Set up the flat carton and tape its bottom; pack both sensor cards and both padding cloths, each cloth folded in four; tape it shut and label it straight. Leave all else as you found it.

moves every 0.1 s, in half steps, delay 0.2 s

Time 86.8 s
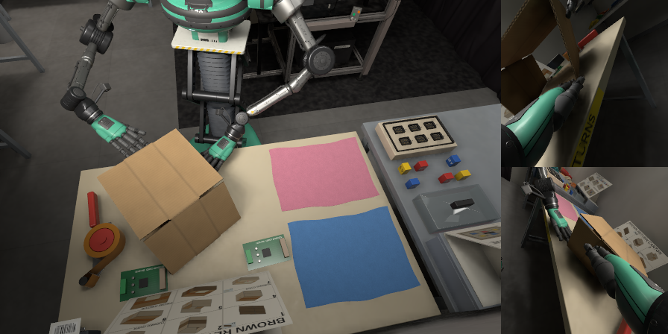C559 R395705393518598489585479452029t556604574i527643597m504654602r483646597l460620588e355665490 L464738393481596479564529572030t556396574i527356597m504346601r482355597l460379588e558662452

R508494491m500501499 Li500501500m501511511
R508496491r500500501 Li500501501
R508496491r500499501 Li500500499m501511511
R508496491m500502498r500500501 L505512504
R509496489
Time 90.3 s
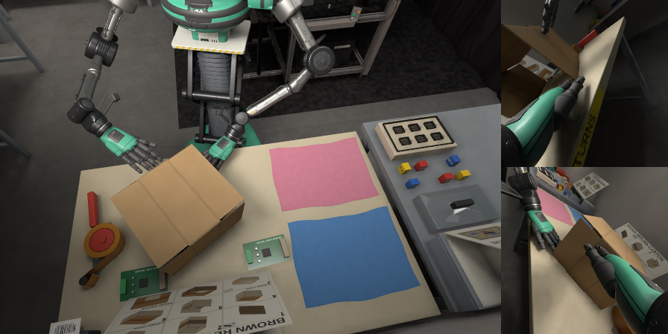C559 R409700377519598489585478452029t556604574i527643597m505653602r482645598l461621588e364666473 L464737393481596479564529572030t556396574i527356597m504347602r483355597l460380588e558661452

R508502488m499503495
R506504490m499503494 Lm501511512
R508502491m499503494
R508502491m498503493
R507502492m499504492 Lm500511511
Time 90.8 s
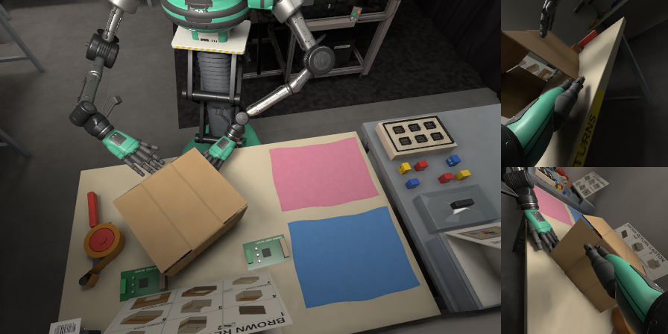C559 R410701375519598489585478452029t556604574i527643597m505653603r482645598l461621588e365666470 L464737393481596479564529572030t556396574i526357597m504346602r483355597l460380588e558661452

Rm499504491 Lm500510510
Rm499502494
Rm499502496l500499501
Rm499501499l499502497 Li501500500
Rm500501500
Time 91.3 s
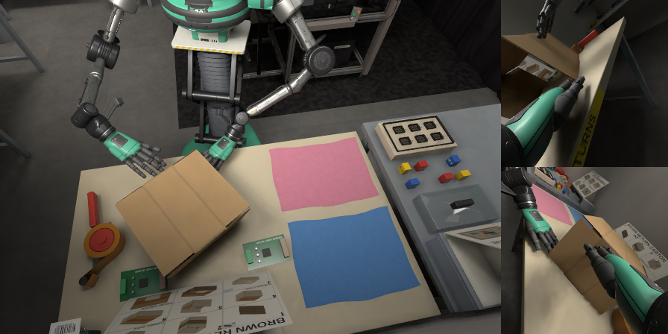C559 R412701374519598490585478452031t556604574i527643597m504656595r482645598l461621588e366666469 L464737393481596478564529572030t556396574i526357597m505346602r483355597l460380588e558662452

Rm500500501 Lm500510510
Rm500500502
Rm500499503 Lm500510509
Rm500499503l500502497
Lm500512510
R499500502m500499502
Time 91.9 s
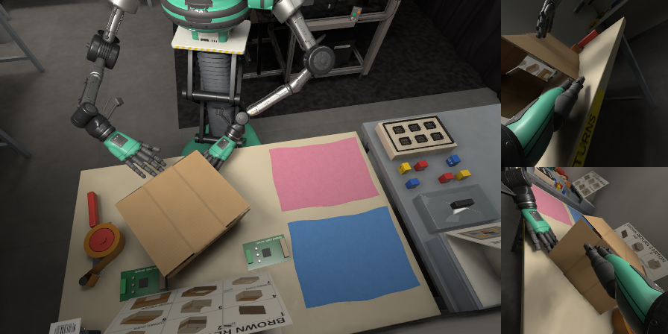C559 R412701374519598489585478452031t556604574i527643597m504657596r482645598l460621588e366666469 L464737393481596479564529572030t556396574i526357597m505346602r483355597l460379588e558662452

R496500505 Lm500513512
R492500506m500498502 Lm500510510
R488500511m500498503
R487500515m500498503
R487498515m500497504
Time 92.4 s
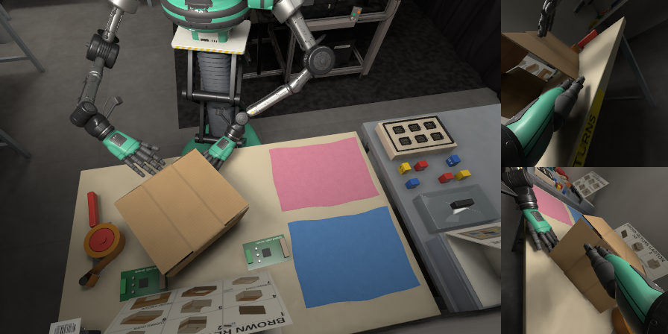C559 R410701375519598489585478452030t556604574i527643597m504655599r482645598l461620588e366666470 L464738393481596479564528572030t556396574i527357597m504347601r483355597l460379588e558661452

R487498515502500501500m500497504 Lm500510511
R487500515
R487502515m499499502 Lm500511512
R485502514 Lm500512512
R485502514
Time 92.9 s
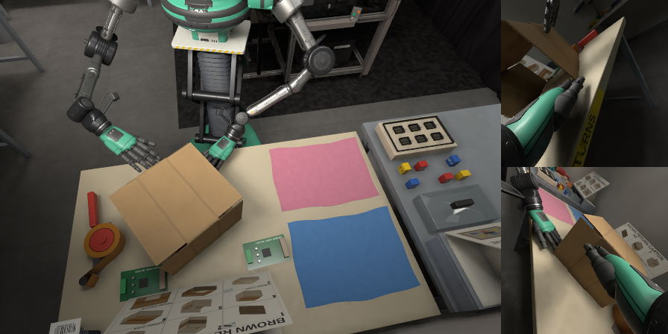C559 R407701379518598490585479452029t556604574i527643597m505652604r482645598l461620588e363666474 L464738393481596479564529572030t556396574i527356597m504346601r483355597l460379588e558661452

R484502515m500500499
R487500515
R487502515
R487502515m500502498
R485504514
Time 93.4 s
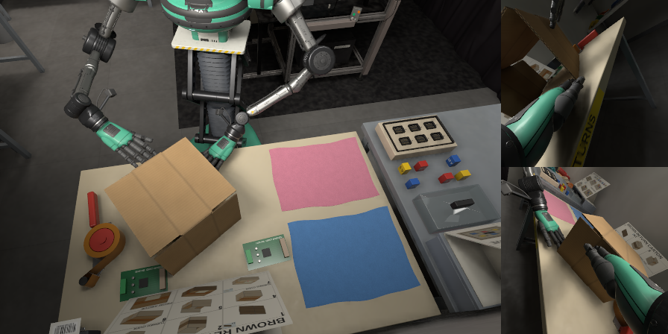C559 R403701383518598490585479452028t556604574i527643597m504651604r482645598l461620588e360666478 L464737393481596478564529572030t556396574i527357597m504347602r483355597l460379588e558661452

R487504515m499502498
R487504515
R487506515m500502498e486492517
R488504511
R489504509m500502497
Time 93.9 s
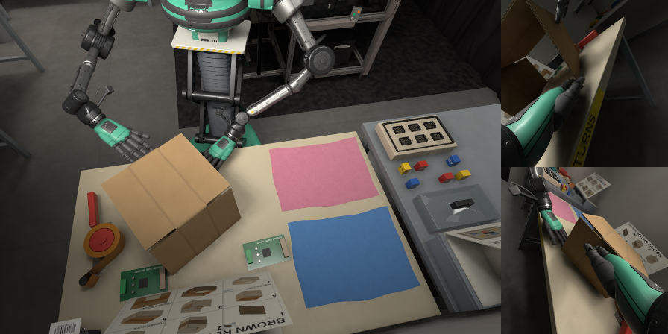C559 R400702388518598490585479452029t556604574i527643597m504653603r482645598l461620588e358666483 L464737393481596478564529572030t556396574i527357597m504347602r483355597l460379588e558661452

R493504508m500499501
R496504505m500499500
Rm500500499
hold
Lm501512511
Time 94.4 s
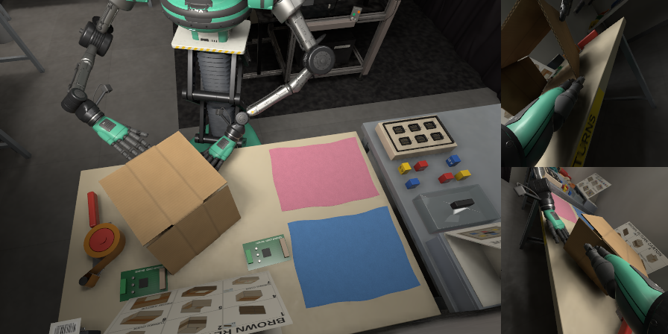C559 R398703390518598490585479452029t556604574i527643597m504653603r482645598l461621588e356665486 L464737393481596478564529572030t556396574i527357597m504347602r483355597l460379588e558661452

hold
Lm501511510
hold
Li499500500
Lm501512511
hold
Lm501512512l500498497
R498500499 Lm501511511
R497502503m499501499
R493504508 Lm501512512
R490508512m499501500
R488510514
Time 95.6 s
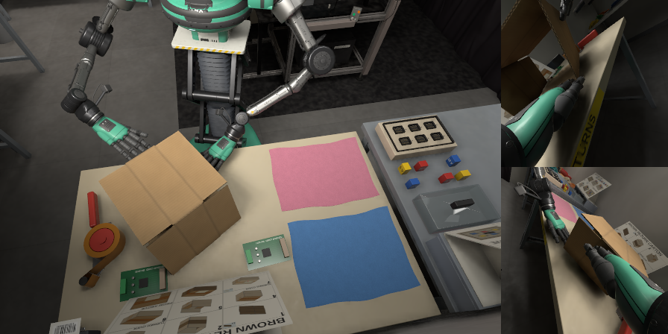C559 R397703390518598490585479452029t556604574i527643597m504653601r482645598l461621588e355665486 L464737393481596479564529572030t556396574i526356597m504347602r483355597l461379588e558661452

R490508512m500500501
R491506511m500501500
R493506508
R496504505
hold
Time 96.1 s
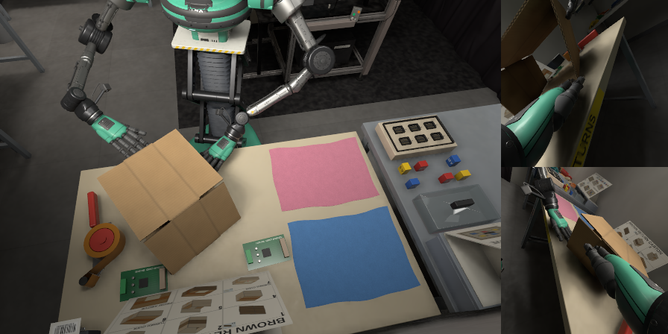C559 R395705393518598490585479452030t556604574i527643597m504654602r482645598l461621588e354664489 L464737393481596478564529572030t556396574i526356597m504347602r483355597l461379588e558661452

Rm501500500 Lm500511511
Rm501501499
Rm501500499
Rm500502496
Rm500501498r500498502 L502498501501500498500
Rm499500500 L506490505505500497500
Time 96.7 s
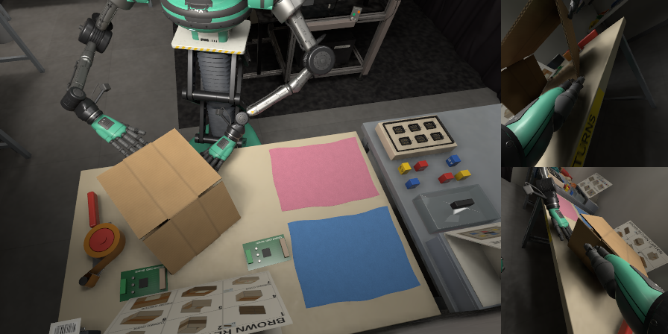C559 R394706394518598490585479452029t556604574i527643597m505653603r482645598l461621588e354664490 L464737393481596478564529572030t556396574i526356597m504347602r483355597l461379588e558661452

Rm499499501r500501499 L516488512m501510509
Rm499500501 L531486519m501509508
R500500500499500502500r500501498 L546486527
Rr500502497l500499500 L557488529m500506505
Rm500498502r500501499 L560488528m500502502
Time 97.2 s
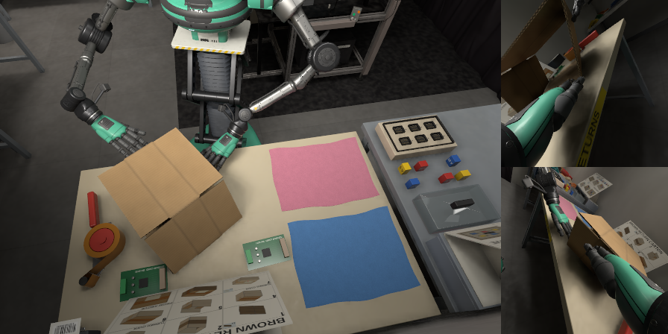C559 R394706394518598490585479452029t556604574i527643597m504653603r482645598l461621588e354664490 L468734396482596480564527572025t556396574i526357597m505355611r483355597l461379588e562658453

Rm500497503r499500500l499502497 L551488523m499490491
Rm500501498r500499500l499504495 L539484516497502500500m499488489
Rm500502497r500499501 L527482505489510504500m499490490
Rr500500499 L517480502481518507500
L514478496478522507500
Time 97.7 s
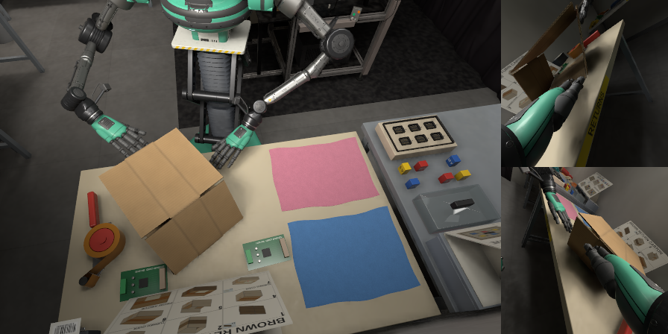C559 R394706394518598489585479452029t556604574i527643597m504652604r482644598l461620589e354664490 L481730401482596479565528571028t556396574i526357597m504349605r483355597l461379588e572651460

L514474491477522509500
Rm500501499 L512470484477520509500
L511470481478520507500
L513466476478520507500
Rm500501499 L516466472477520509500e473550561
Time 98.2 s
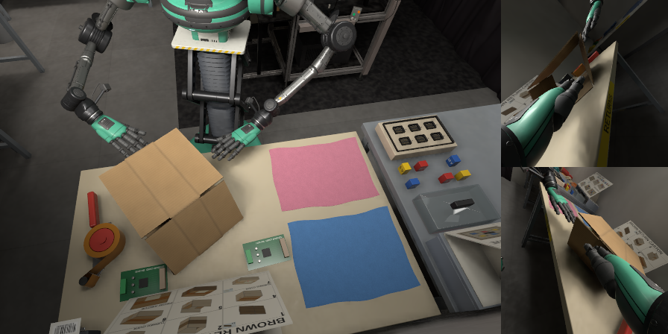C559 R394706394518598489585479452029t556604574i527643597m504653602r482644597l461620589e354664490 L483723398469588464574546550030t556396574i526357597m504346602r483355597l461379588e575651470

L517464465477520509500e469548548
L517460459477520509500e470538522
R500498500m500501499 L515454452477520509500e474528499
L513452448477520509500e476524485
L513450445477520509500e477520469
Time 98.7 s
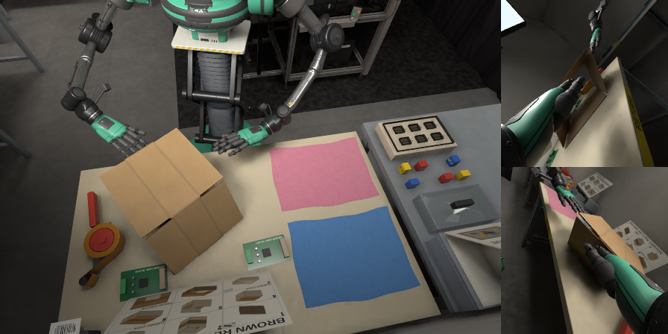C559 R394706394518598489585479452029t556604574i527643597m504653602r482644597l461620589e354664490 L487712389455577454577559524030t556396574i526357597m504346602r483355597l461379588e570661482

L513450442478518507500e477516459
L512452444479516506500
L511460451483514507500
L507468461488512505500
L504478474493508502500
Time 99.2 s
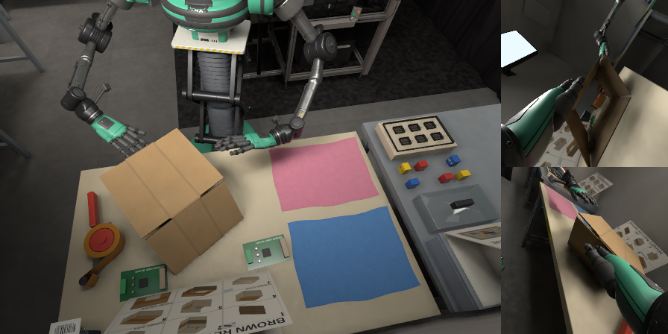C559 R394706394518598489585479452029t556604574i527643597m504654602r482644597l461620589e354664490 L490699375443563448575567499030t556396574i526357597m504346602r483355597l461379588e564666474

L502490489
hold
hold
hold
Lt507505503i500503504m500501501
Lt521527517i498509510m500510509r500504505
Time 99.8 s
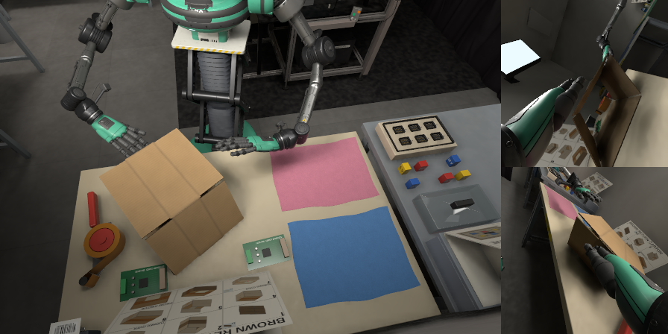C559 R394706394518598489585479452029t556604574i527643597m504654602r482644597l461620589e354664490 L491696370439560448573568493030t556396574i526357597m504346602r483355597l461379588e562666468

Lt518556535i496523520m500526518r502514513l502502502
Lt489581545i495532522m500531518r503525519l506507508
Lt444590533i497524515m500529512r504524516l508509509
Lt448563517i499513507m500519507r503522511l508511509
Rm499500499 Lt462534501i500507503m500514503r502514506
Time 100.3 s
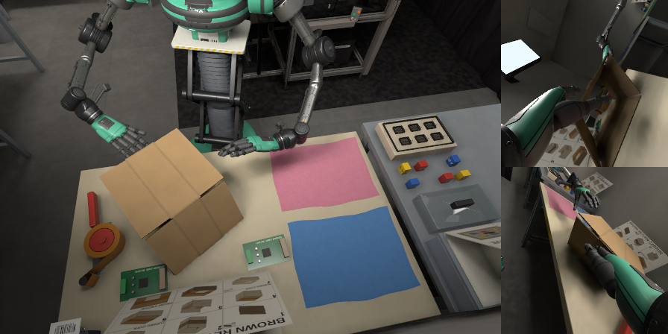C559 R394706394518598489585479452029t556604574i527643597m505654602r482644597l461620589e354664490 L491696370439560448573568493068t567462616i522384619m504375621r485374614l465385594e562666468

Lt485513497r501509503l503506504
Lt492505498r500504501
Ll501502502
R500500497500498500500m500501499 Ll501502501 B500501498
R500500494 Ll500501501 B500504495
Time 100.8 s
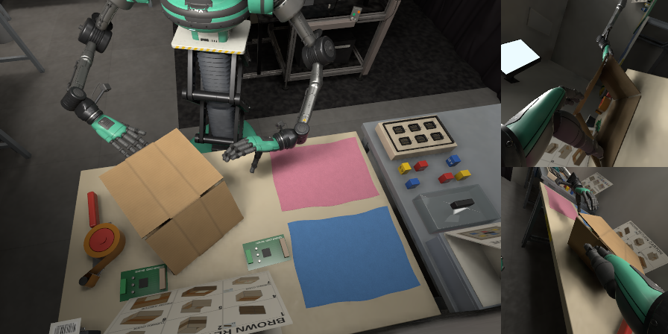C559 R394706394518598489585479452029t556604574i527643597m504653602r482644597l461620589e354664490 L491696370439560448573568493096t516512623i521394624m504393625r488393622l472395602e562666468

R499500492500496500500 Ll500499500 B500508491
R501498490500494500500 L503500500499500502500 B499511487
R501498487500494500500 B499513484
R501498487500494500500m500500501 B499514483
R498498487500494500500 B500514483
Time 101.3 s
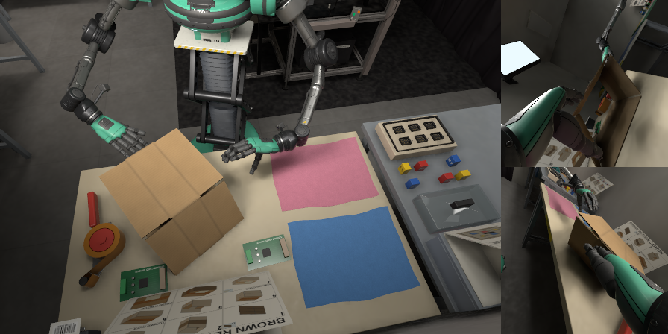C559 R394706394518598490586479453029t556604574i527643597m504653601r482644597l461620589e357664490 L490696369437560450573568490096t515512623i521394624m504393625r487393622l472397603e564667466

R498500487500494500500 B499513484
R496500489500494500500 B500511486
R497500492m500501499 B500508489
R498498493500498500500 B500505493
Rm500501498
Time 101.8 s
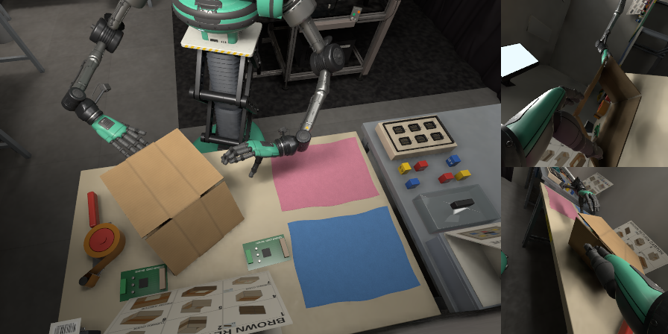C559 R394706394518598490586479452029t556604574i527643597m504653603r482644597l461620588e365664491 L490696367435559453572568486096t515512623i521394624m504393625r487393622l472397603e568667459

Rm500501498 B500501499
Rm500500499 B500501498
R498500499500498500500 B500502497
R500498497 B500503497
R501498496500498500500m499500501 B500504496
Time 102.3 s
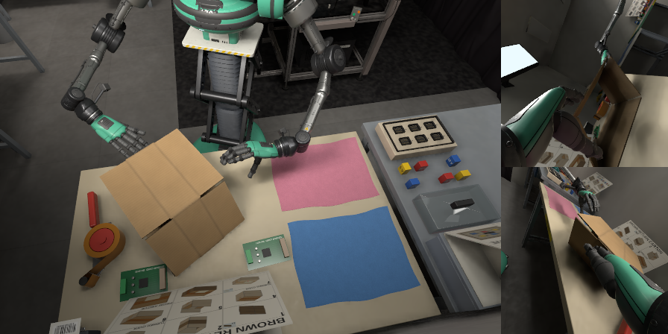C559 R394706394518598490585479452029t556604574i527643597m505653602r482644597l461620588e366664490 L489696366434560454572568485096t515512623i521394624m504393625r487393622l472397603e569667458

R501498496500498500500m499499501 B499505494
R500500494m499500500 B499506493
R500500494500498500500 B500506493
R500498494500496500500m500501499r500501499 B500506492
R498498490500496500500r500501500 B499507491
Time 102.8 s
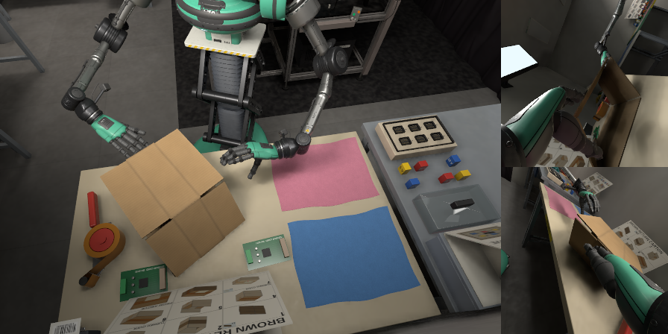C559 R394706394518598490585479452029t556604574i527643597m504653603r482644597l461621588e369664490 L489696366433559455571568484096t515512623i521394624m504393625r487393622l472397603e570667456

R498500490500496500500 B499508490
R499498492498496499500m501500500 B500509489
R499498492500496500500 B500509488
R498500490500496500500 B500510488
R498500490500494500500 B499510488
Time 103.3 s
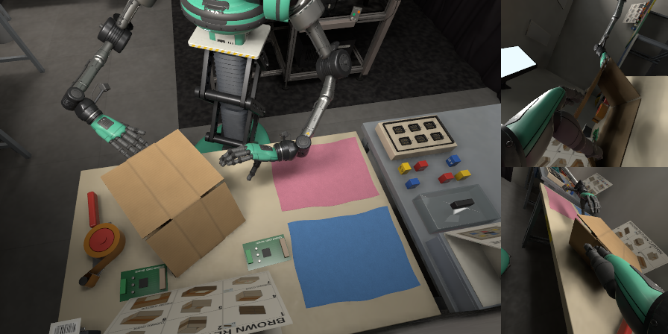C559 R394706394518598489585479452029t556604574i527643597m504653602r482645598l461621588e373663490 L488696365432559458571568481096t515512623i521394624m504393625r487393622l472397603e573667451

R498500490500494500500 B499511487
R501498490500494500500 B499511487
R499498489 B500511486
R498500487500496500500 B500511486
R496500489500494500500 B500511486
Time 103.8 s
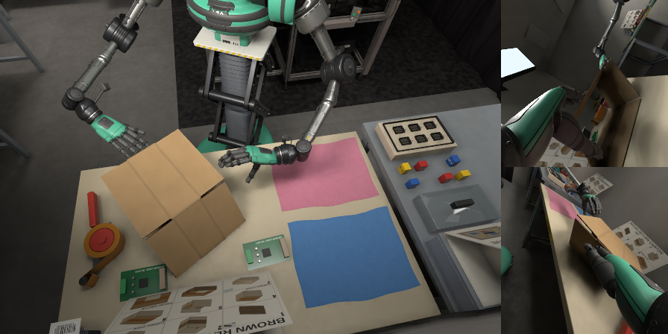C559 R394706394518598490586479453029t556604574i527643597m505653602r482645598l461621588e379663489 L487696363430559461570568478096t515512623i521394624m504393625r487393622l472397603e576667446

R499500489500494500500 B499511486
R499498489500494500500 B499511486
R498498490500494500500r499500499 B499512486
R499498489500494500500 B500512486
R499500489500494500500 B500511486
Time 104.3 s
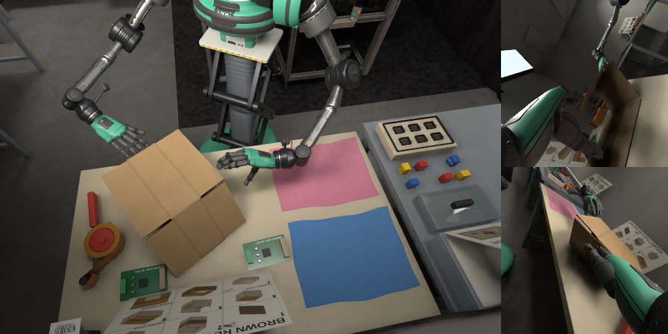C559 R394706394518598490585479452029t556604574i527643597m505653602r482645598l461621588e385661487 L486696361428559464569568475096t515512623i521394624m504393625r487393622l472397603e579667440

R498500487r500501500 B500510487
R496500489500496500500r501499501 B499510487
R497498492499494502500r501500500 L499498502 B499510487
R498498493r500501499 B499510488
R499498492500496500500r500501499 B500510489
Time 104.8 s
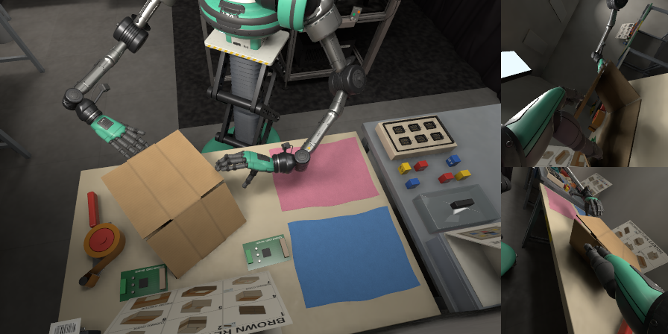C559 R394706394518598490585479452029t556604574i527643597m505653602r482644599l461621588e391660485 L485696359426560468567568471096t515512623i521394624m504393625r487393622l472397603e581667433

R499500489500496500500 B500509489
R498500490500496500500r500501499 B500508489
R498500493500496500500r500501499 B499507490
R498498496500496500500 B499507492
R500498494r500501499 B500506493
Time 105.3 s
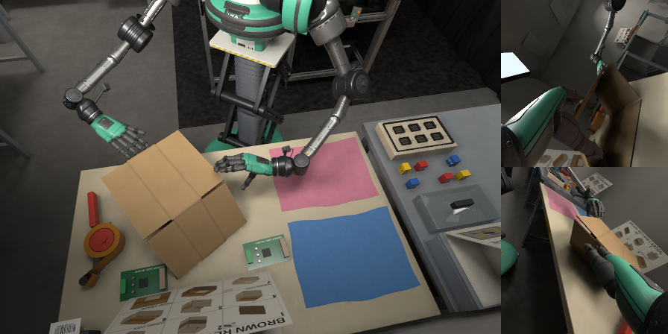C559 R393706394518598490585479452029t556604574i527643597m505653602r483645597l460621588e395658483 L484696358425560471566568469096t515512623i521394624m504393625r487393622l472397603e583667428

R500498494500498500500r500501499 B500506493
R500500494500498500500r499500500 B500505494
R498502496500498500500r500498502 B500504495
R498500499500498500500r500498501l500499500 B500503496
R498498499r500500499 B499502497
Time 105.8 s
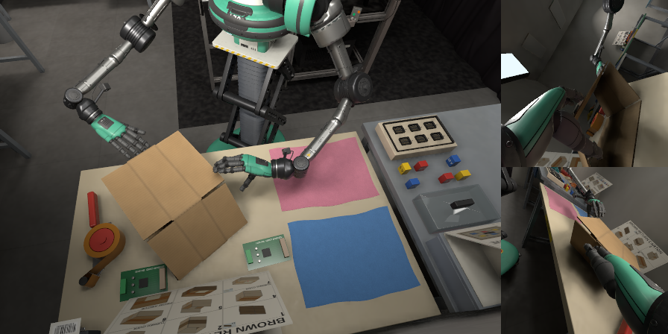C559 R394706394518598490585479452029t556604574i527643597m505653602r482645598l460621588e399657481 L483696357424559473565568467096t515512623i521394624m504393625r487393622l472397603e584667424

Rl500502497 B500502498
Rl499504495
Rr500500501
hold
Rr500501500
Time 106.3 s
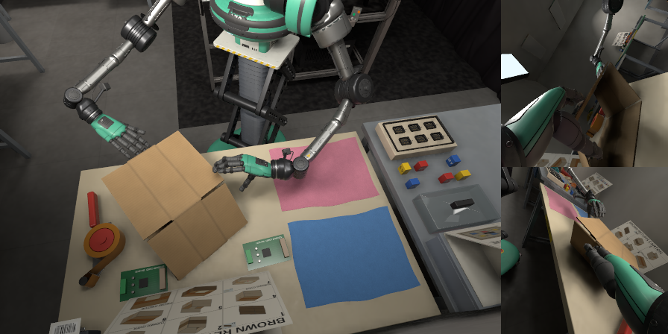C559 R394706394518598490585479452029t556604574i527643597m505653602r482644598l461620589e400656481 L483696357424559474565568466096t515512623i521394624m504393625r487393622l472397603e585667423

hold
hold
Rr500501498
hold
Rr500502497
Rr500501499
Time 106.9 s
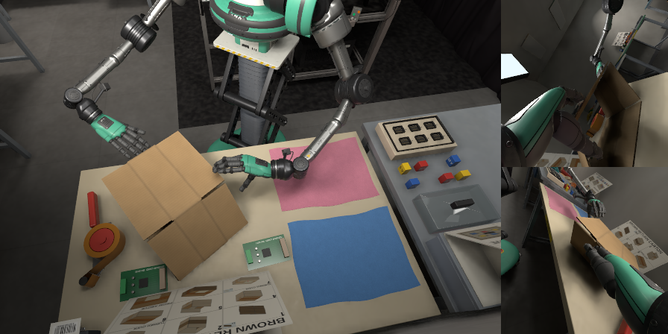C559 R394706394518598490585479452029t556604574i527643597m505653602r483645598l461620589e400656481 L483696357424559474565568466096t515512623i521394624m504393625r487393622l472397603e585667423

hold
hold
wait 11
L508498507494502498500t500499501i500501501m500502500r500501500l500499500
L517496514485502495500t500497501i500503501m500504500r500503500l500501501
L525496519478504492500
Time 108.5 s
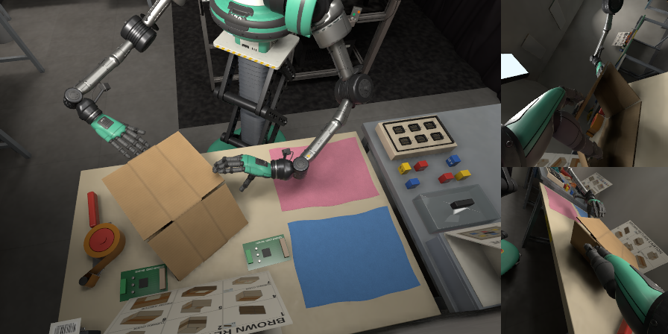C559 R394706394518598490585479452029t556604574i527643597m505653602r483645597l461620589e400656481 L483696357424559473565568466096t515512623i521394624m504393625r487393622l472397603e585667423

L531494522474504490500t500498501l500501500
L533496523472506489500t500496501r500503500l500501501
L531496522472506489500t500489502i500501500m500502500r500504500l500502501
L528498519471506491500t500497500i500500499m500504500r500504500
L525498517471506491500t500498500i500499499m500505500r500504500l500502501
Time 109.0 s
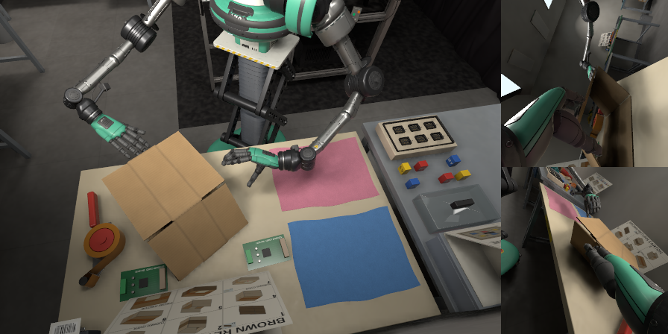C559 R394706394518598490585479452029t556604574i527643597m505653602r483645597l461620589e400656481 L490695362428559463568554451093t515507624i521401626m504397625r488398622l472400604e593663427

L518500513472506489500m500504500
Rr499500500 L513500509472506489500t500498500i500496498m500504500r500504500l500501501
L509500505472506489500i500496498l500502501
Rr499500499 L504502501472506489500t500497500i500499498m500503500r500503500l500503501
Rr500500499 L500504500471506491500t500492501i500497499
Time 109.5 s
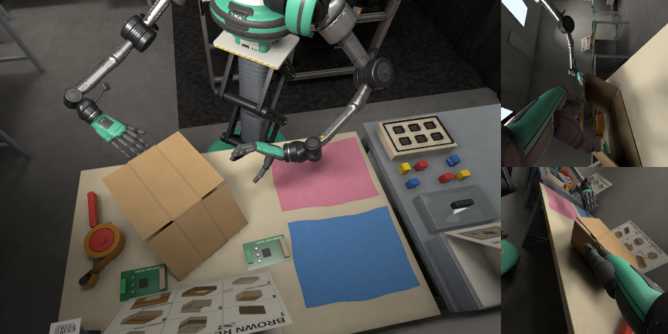C559 R394706394518598490585479452029t556604574i527643597m505653602r482645597l461620589e400656481 L496694365431554452570532436083t515502625i521405627m504404625r488404622l472402606e599658430

Rr500500499 L500506497471504491500t500500499i500494498m500502500r500502500l500502501
Rr500500501 L500508494472504489500t500499499i500499499m500502500
Rr500501500 L501510493471506488500t500500499i500503499m500503500r500503500l500499500
Rr500500501 L501512490471506488500
L501514487472506489500t500498500i500504500m500503500r500503500l500502501
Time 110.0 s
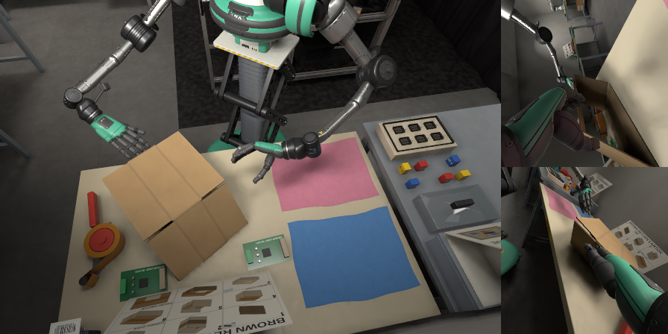C559 R394706394518598490585479452029t556604574i527643597m505653602r482645598l460620588e400656481 L496696364433546442569508428079t515499624i521402626m504407625r488407622l473407608e601656430

Rr500499501 L499516486472504489500i500506500
Rr500500499 L499516486472504489500t500494501i500503501r500503500l500502501
L499516483471506491500t500482500i500508501m500504500
L500516482472506489500t500497500i500504500r500503500l500502501
L497516482472506489500i500502499e490512499
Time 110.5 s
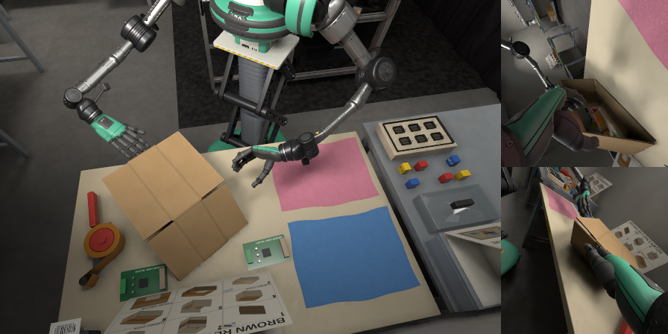C559 R394706394518598490585479452029t556604574i527643597m505653602r482644599l460621588e400656481 L496699360434536434565482426070t516494625i521409626m504410625r488411622l473409609e600657429

L499514480472504489500t499506500i500501499m500502500r500502500l500503500
L499516480472504489500i500502500l500502500
L497514479471506488500t500499500m500502500r500503500
L497512479469506489500t500497500i500502500m500501500l500501500
L497510479472506489500t501488499i500505500m500503500l500502500
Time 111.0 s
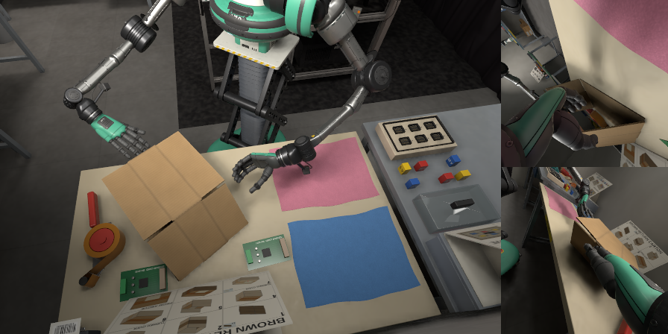C559 R394706394518598490585479452029t556604574i527643597m505653602r482644598l460621588e400656481 L495703354434525429558458431062t515492625i521414625m504414625r488414622l473413609e598659429

L496508480477504490500t500500499i501500500m499500500
L493506478481502494500t500491499i500506500m500504500
L486506477490502496500t500505500i500499500m500501500
L477502475
L470500471
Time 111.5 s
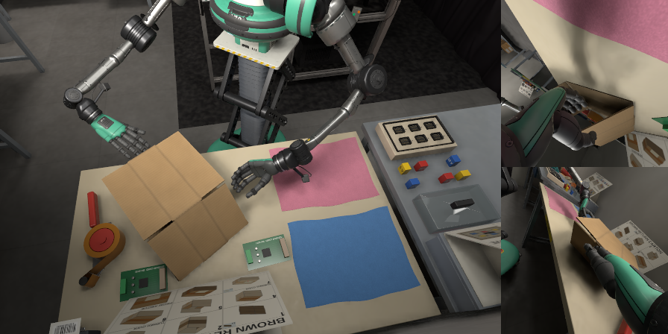C559 R394706394518598490585479452029t556604574i527643597m505653602r482644598l460621588e400656481 L493705348433514427552440440051t515484624i521419626m504417625r488416622l473415609e595661427

L464502471i500499500
L463502473500500500500
L467500477
L475498481
L482500487
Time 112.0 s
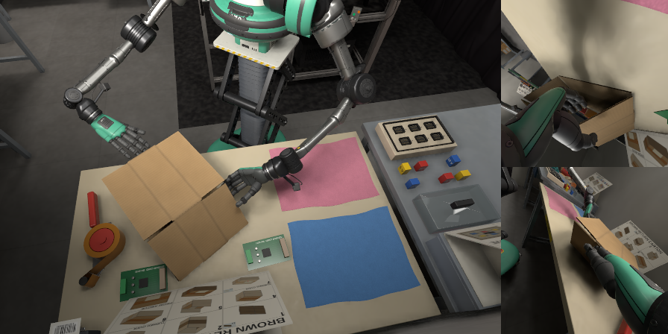C559 R394706394518598490585479452029t556604574i527643597m505653602r482644598l460621588e400656481 L485706341432514428552439440057t515489624i521417625m504417625r488416622l473415609e586665422

L492500493
L498500499
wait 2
Lt500495500i500505500m500505500r500505500l500505500
hold
Lt500495500i500505500m500505500r500505500l500505500
